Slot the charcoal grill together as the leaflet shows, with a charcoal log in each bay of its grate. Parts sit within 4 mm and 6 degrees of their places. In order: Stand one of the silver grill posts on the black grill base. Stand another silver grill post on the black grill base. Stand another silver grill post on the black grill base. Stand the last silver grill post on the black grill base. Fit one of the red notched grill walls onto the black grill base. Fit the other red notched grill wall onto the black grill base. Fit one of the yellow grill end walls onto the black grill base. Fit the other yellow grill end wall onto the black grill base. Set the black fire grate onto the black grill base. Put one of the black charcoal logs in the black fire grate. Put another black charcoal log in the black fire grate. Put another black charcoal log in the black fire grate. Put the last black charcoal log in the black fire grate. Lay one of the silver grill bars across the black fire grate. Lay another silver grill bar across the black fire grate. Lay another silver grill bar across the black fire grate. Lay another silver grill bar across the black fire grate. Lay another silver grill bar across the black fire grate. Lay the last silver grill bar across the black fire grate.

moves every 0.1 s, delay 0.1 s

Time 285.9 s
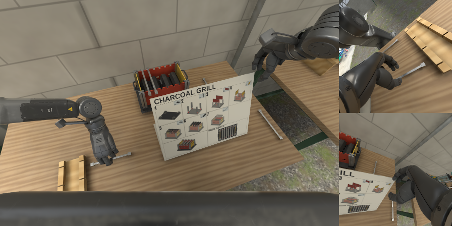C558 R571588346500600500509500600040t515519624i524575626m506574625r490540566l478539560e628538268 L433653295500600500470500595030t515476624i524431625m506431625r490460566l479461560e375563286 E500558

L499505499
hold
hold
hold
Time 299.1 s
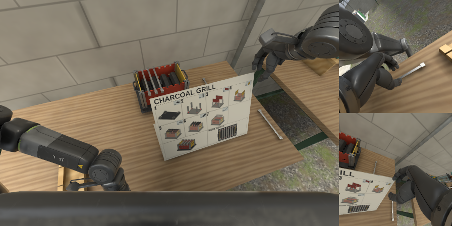C558 R571588346500600500509500600040t515519624i524575626m506574625r490540566l478539560e628538268 L458656249500600500467500594030t515476624i524431625m506431625r490460566l479461559e385578292 E500558

L499500500
hold
hold
hold
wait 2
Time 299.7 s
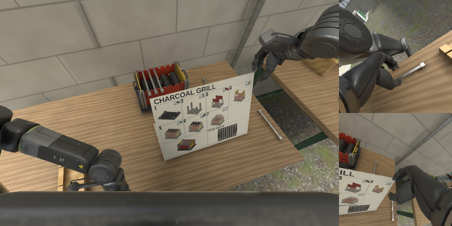C558 R571588346500600500509500600040t515519624i524575626m506574625r490540566l478539560e628538268 L458656249500600500467500594030t515476624i524431625m506431625r490460566l479461559e385578291 E500558

L500500501
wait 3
L499501500t500496500i500505500m500505500
L499504500
L499510500t500496500i500505500m500505500
L499516501t500496500i500505500m500505500e501510495
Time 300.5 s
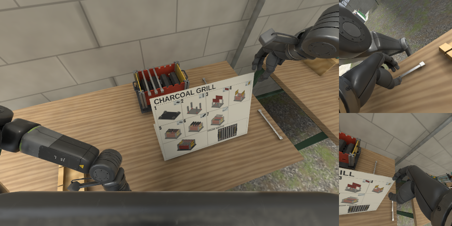C558 R571588346500600500509500600040t515519624i524575626m506574625r490540566l478539560e628538268 L458658249500600500467500594023t515473624i524435625m506435625r490460566l479461559e385578291 E500558

L498519501i500505500m500505500e499514490
L498518501t500496500i500505500m500505500e499513491
L498512500t500496500i500505500m500505500
L499506500t500496500i500505500m500505500
